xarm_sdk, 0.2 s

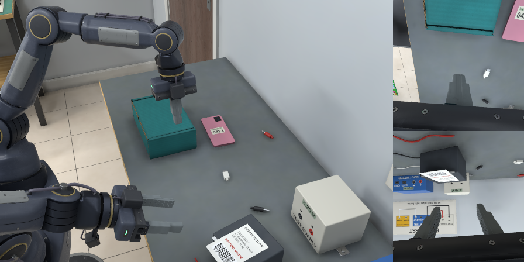R 417 -311 171, 92 -5 -40, 4 100 -5, 61. L 525 1 175, 0 -17 -99, 100 0 0, 0. Base. Camera 302 -844 810, 25 75 -61, 94 -33 -2
right.set_servo_cartesian([417.5, -311.3, 171.2, -173.0, 66.5, -175.6])
right.set_gripper_position(469)
left.set_servo_cartesian([525.2, 1.2, 174.7, 179.9, 9.9, 90.2])
left.set_gripper_position(0)
base.move(0.0, 0.0, 0.0)

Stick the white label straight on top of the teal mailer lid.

right.set_servo_cartesian([425.3, -316.9, 162.4, -142.9, 58.3, -146.0])
left.set_servo_cartesian([525.5, 1.5, 174.6, 179.9, 9.9, 90.2])
base.move(0.0, -0.1, 0.0)
